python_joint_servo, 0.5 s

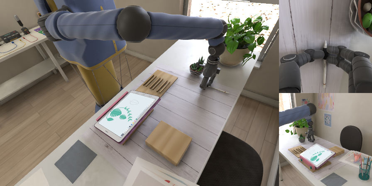R joints 100 -5 -114 72 -69 17 76, 809 217 4, -1 0 -100, -5 100 0, 5, tips 0 -14 157, 15 12 160, -15 13 159. Torso joints 548. Base. Camera 1013 -506 698, -53 45 -72, 73 67 -12
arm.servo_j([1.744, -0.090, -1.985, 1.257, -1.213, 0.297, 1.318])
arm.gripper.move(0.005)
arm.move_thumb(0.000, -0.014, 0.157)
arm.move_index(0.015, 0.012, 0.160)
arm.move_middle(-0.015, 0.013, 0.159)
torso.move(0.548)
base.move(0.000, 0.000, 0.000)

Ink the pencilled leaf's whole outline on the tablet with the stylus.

arm.servo_j([1.824, 0.041, -1.946, 1.495, -1.158, 0.219, 1.291])
arm.gripper.move(0.000)
arm.move_thumb(0.000, -0.004, 0.151)
arm.move_index(0.015, 0.002, 0.155)
arm.move_middle(-0.015, 0.004, 0.155)
torso.move(0.549)
base.move(0.000, 0.000, -0.001)
